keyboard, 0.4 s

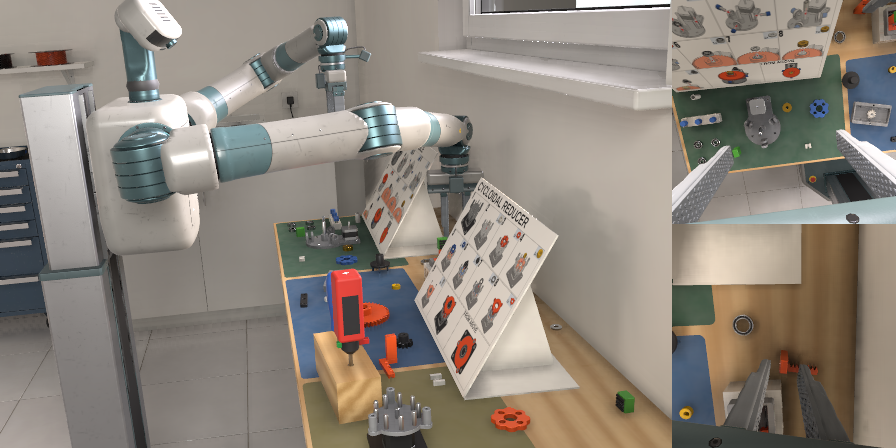R 254 530 1659, 0 100 0, 100 0 -7, 34. L -16 295 1863, 0 100 0, 13 -1 -99, 128. Base. Camera 606, -2 28 96, 100 6 0

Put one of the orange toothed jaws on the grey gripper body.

R> d1 f28
